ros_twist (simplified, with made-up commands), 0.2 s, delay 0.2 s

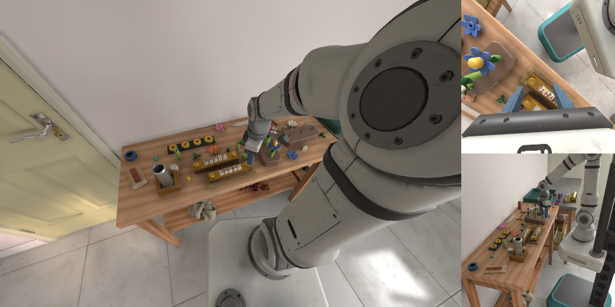R 370 29 145, 1 0 -100, -88 47 -1, 60. Base. Camera -2 145 647, 61 -4 -79, -7 -100 0

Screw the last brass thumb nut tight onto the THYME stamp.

finished: true
